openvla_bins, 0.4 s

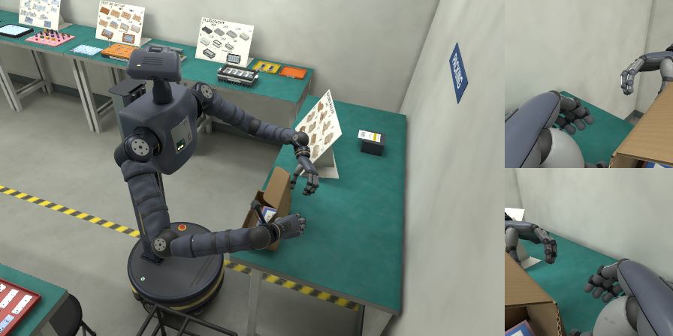R 128 193 1294, 6 12 99, 96 -29 -2, 52, tips 16 13 124, 21 80 125, 4 80 125, -13 81 121, -28 83 109. L 188 84 1430, -38 93 0, -65 -27 71, 52, tips 15 -14 125, 21 -80 125, 4 -80 125, -13 -81 121, -28 -83 109. Base. Camera 1956, 5 -76 -65

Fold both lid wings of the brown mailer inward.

129 140 113 103 170 134 146 127 128 128 128 128 128 128 128 128 128 128 128 128 129 128 139 113 146 136 117 79 141 128 129 128 128 128 128 128 127 128 128 128 128 128 128 128 128 128 128
